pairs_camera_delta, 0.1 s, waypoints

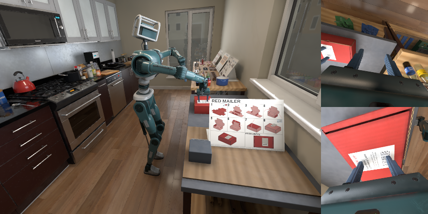R 399 -63 1412, 17 77 61, -97 4 22, 64. L 271 -295 1625, 27 89 37, 19 -43 88, 59. Base. Camera 648, -6 -91 -42

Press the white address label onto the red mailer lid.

R: position x=-4 y=-17 z=-6 rotation rx=+0.0 ry=+0.1 rz=-0.2 grip=+5 | L: position x=+1 y=+0 z=+0 rotation rx=+0.1 ry=+0.6 rz=+0.0 | base forward=+0 left=+0 turn_left=+0.0
